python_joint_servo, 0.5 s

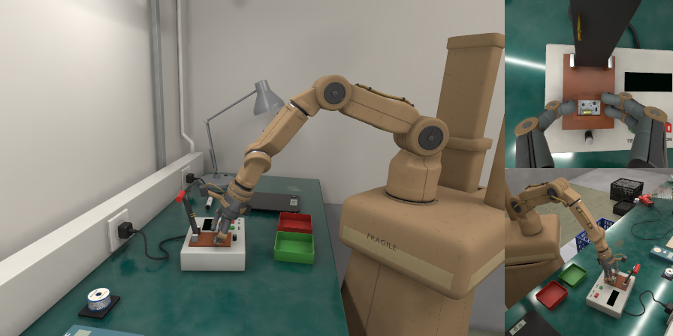R joints 34 60 82 -22 15 99, 434 -273 60, 32 -30 -90, -51 -86 11, 31, tips 0 -22 108, 10 21 109, -10 25 109. Torso joints 437. Camera 779 336 422, -58 -78 -25, -81 59 3
arm.servo_j([0.596, 1.055, 1.435, -0.386, 0.254, 1.721])
arm.gripper.move(0.031)
arm.move_thumb(0.000, -0.022, 0.108)
arm.move_index(0.010, 0.021, 0.109)
arm.move_middle(-0.010, 0.025, 0.109)
torso.move(0.437)

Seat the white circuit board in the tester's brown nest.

arm.servo_j([0.598, 1.036, 1.446, -0.374, 0.262, 1.704])
arm.gripper.move(0.028)
arm.move_index(0.010, 0.022, 0.110)
arm.move_middle(-0.010, 0.020, 0.109)
